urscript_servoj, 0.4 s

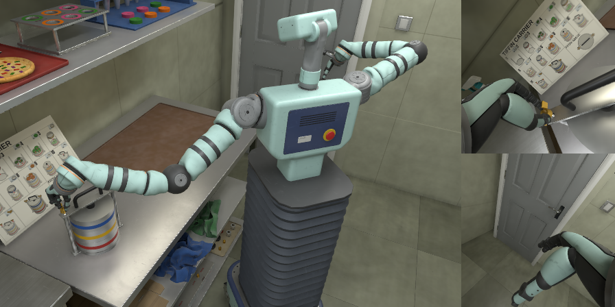R joints 103 103 -105 123 -133 63 -98, 457 -383 1169, 22 27 -94, 77 -63 0, 81, tips 13 -10 103, 18 89 104, 3 90 105. L joints -31 53 91 61 85 -98 -3, -40 829 1070, 1 0 -100, -63 -77 -1, 4, tips 13 -27 105, 13 -50 106, 6 -38 53. Torso joints 360. Base. Camera -1001 659 1884, 76 -30 -57, -34 -94 4
servoj([1.7963, 1.7935, -1.8349, 2.1412, -2.3271, 1.0995, -1.7127]) # right
rq_move(0) # right
set_thumb([0.013, -0.010, 0.103]) # right
set_index([0.018, 0.089, 0.104]) # right
set_middle([0.003, 0.090, 0.105]) # right
servoj([-0.5441, 0.9197, 1.5819, 1.0595, 1.4765, -1.7069, -0.0509]) # left
rq_move(242) # left
set_thumb([0.013, -0.027, 0.105]) # left
set_index([0.013, -0.050, 0.106]) # left
set_middle([0.006, -0.038, 0.053]) # left
set_torso([0.360])
set_base([0.000, 0.000, 0.0000])

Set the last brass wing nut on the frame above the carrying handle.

servoj([-0.5360, 0.9097, 1.5750, 1.0572, 1.4669, -1.6920, -0.0649]) # left
rq_move(255) # left
set_thumb([0.014, -0.037, 0.102]) # left
set_index([0.015, -0.040, 0.103]) # left
set_base([0.000, 0.000, 0.0005])
